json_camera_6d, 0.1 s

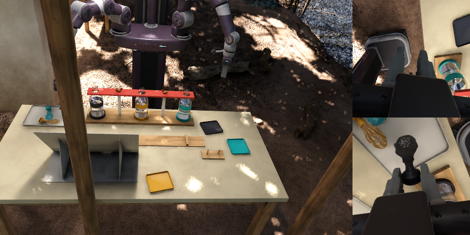R -601 -102 1549, -8 79 61, 32 -56 76, 31. L 284 -259 1691, -10 78 62, -27 58 -77, 24. Base. Camera 1071, 10 -78 -62
{"right": {"position": [-0.601, -0.102, 1.549], "rotation": [-0.944, -0.258, 0.205, 0.319, -0.563, 0.762], "gripper": 0.031}, "left": {"position": [0.284, -0.259, 1.691], "rotation": [0.959, 0.241, -0.151, -0.266, 0.578, -0.772], "gripper": 0.024}, "base": [0.000, 0.000, 0.000]}

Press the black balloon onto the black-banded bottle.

{"right": {"position": [-0.590, -0.114, 1.537], "rotation": [-0.986, -0.168, -0.017, 0.075, -0.526, 0.847], "gripper": 0.021}, "left": {"position": [0.284, -0.259, 1.691], "rotation": [0.959, 0.241, -0.151, -0.266, 0.577, -0.772], "gripper": 0.024}, "base": [0.000, 0.000, 0.000]}
